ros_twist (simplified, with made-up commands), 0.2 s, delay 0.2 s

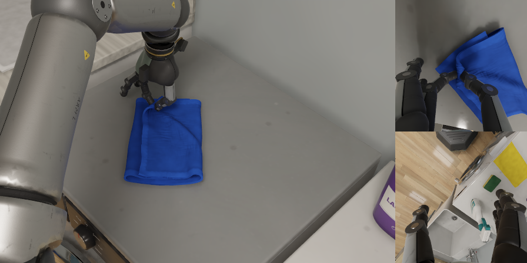R 552 22 1183, 0 0 -100, 0 100 0, 126, tips 0 -75 145, 23 74 147, 0 74 147, -23 74 147. L 188 854 888, -6 5 -100, 79 -61 -7, 1, tips 0 6 145, 23 -78 145, 0 -13 147, -23 -78 145. Camera 258 -8 1656, 2 71 -70, 100 2 5

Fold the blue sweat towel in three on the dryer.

right_twist: {linear: {x: 0.000, y: 0.000, z: 0.000}, angular: {x: 0.00, y: 0.00, z: 0.00}}
right_gripper: {position: 0.126}
right_thumb: {thumb_x: 0.000, thumb_y: 0.000, thumb_z: 0.000}
right_index: {index_x: 0.000, index_y: 0.000, index_z: 0.000}
right_middle: {middle_x: 0.000, middle_y: 0.000, middle_z: 0.000}
right_ring: {ring_x: 0.000, ring_y: 0.000, ring_z: 0.000}
left_twist: {linear: {x: 0.000, y: 0.000, z: 0.000}, angular: {x: 0.00, y: 0.00, z: 0.00}}
left_gripper: {position: 0.000}
left_thumb: {thumb_x: 0.000, thumb_y: 0.111, thumb_z: 0.042}
left_index: {index_x: 0.000, index_y: -0.057, index_z: -0.026}
left_middle: {middle_x: 0.000, middle_y: -0.114, middle_z: 0.058}
left_ring: {ring_x: 0.000, ring_y: -0.059, ring_z: -0.030}
